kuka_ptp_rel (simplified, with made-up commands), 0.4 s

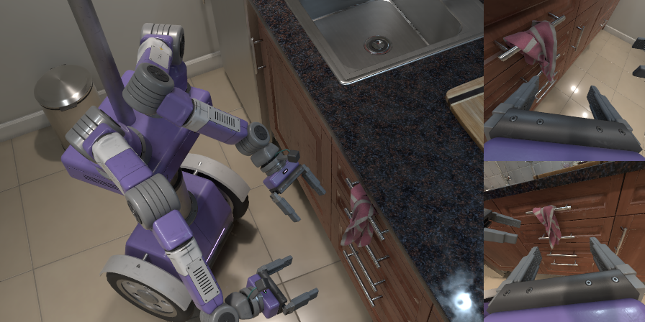R joints 21 63 -22 69 84 78 40, 606 -262 806, 52 81 -26, 84 -54 0, 94. L joints -69 81 -59 114 157 37 65, 546 -56 796, 75 -24 -61, -30 -95 0, 94. Torso joints 125. Camera 893 -851 2148, -33 51 -79, 90 42 -11

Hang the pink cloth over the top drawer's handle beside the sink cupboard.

R: PTP_REL {A1 0.07, A2 0.22, A3 0.03, A4 -0.17, A5 0.03, A6 -0.02, A7 -0.06}
L: PTP_REL {A1 -3.23, A2 -2.62, A3 -1.09, A4 4.67, A5 -0.64, A6 0.60, A7 -0.22}
SET_torso({t1 1.5})
